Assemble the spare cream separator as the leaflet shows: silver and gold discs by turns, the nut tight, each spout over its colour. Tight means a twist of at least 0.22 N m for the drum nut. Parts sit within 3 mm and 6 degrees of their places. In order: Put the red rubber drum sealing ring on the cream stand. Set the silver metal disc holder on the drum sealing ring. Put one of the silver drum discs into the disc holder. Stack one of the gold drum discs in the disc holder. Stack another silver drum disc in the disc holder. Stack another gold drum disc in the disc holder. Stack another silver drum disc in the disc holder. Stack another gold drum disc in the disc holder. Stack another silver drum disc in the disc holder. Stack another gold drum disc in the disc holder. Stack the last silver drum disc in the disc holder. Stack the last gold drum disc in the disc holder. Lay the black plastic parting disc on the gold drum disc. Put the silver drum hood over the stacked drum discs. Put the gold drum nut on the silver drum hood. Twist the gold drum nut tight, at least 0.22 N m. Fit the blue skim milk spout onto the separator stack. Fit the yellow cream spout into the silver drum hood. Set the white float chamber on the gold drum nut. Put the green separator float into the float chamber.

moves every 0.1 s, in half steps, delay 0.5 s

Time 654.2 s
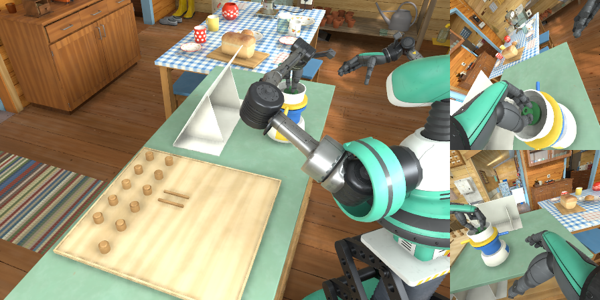C539 R626666568444565449431497572096t515488623i521606624m504606625r487607622l472604602e704667506 L563662544499600503511503401010t515469624i524446625m506443625r490457556l478458551e524620443

Lt500511500r500502507l501502506
hold
Lt500499500i500499500r500499503l500500503
Lt500496500r500500502l500500502
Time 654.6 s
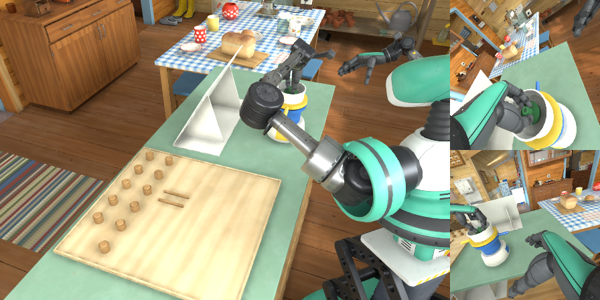C539 R626666568444565449431497572096t515488623i521606624m504606625r487607622l472604602e704667506 L563662544499600503511503401015t515471624i524443625m506440625r490457556l478459551e524620443

Lr500500502
Lr500501502
L502488500t500499500l501500501
L502470500
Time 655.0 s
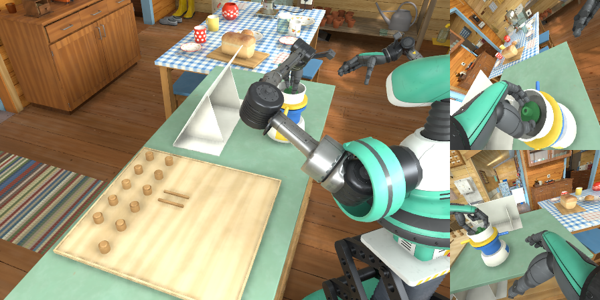C539 R626666568444565449431497572096t515488623i521606624m504606625r487607622l472604602e704667506 L563662544499600503511503401038t515482624i524429625m506429625r490459563l479461557e524620443

L500452496
L497440488e505474490
L490440469
L484454441
